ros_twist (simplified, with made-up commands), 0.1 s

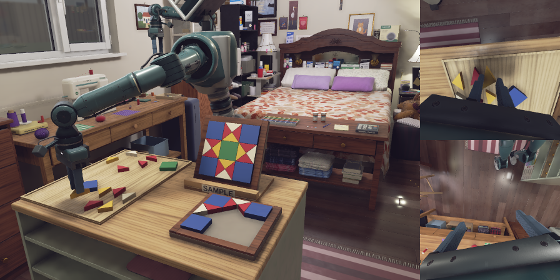R 343 -330 380, 0 0 -100, 0 100 0, 110. L 313 688 66, 0 0 -100, 78 -63 0, 27. Base. Camera -173 1464 461, 13 -94 -31, -99 -13 -3

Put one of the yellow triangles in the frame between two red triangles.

right_twist: {linear: {x: 0.000, y: 0.000, z: 0.000}, angular: {x: 0.00, y: 0.00, z: 0.00}}
right_gripper: {position: 0.110}
left_twist: {linear: {x: -0.227, y: 0.008, z: 0.025}, angular: {x: -0.05, y: 0.01, z: -0.57}}
left_gripper: {position: 0.021}
cmd_vel: {linear: {x: 0.000, y: 0.000}, angular: {z: 0.00}}
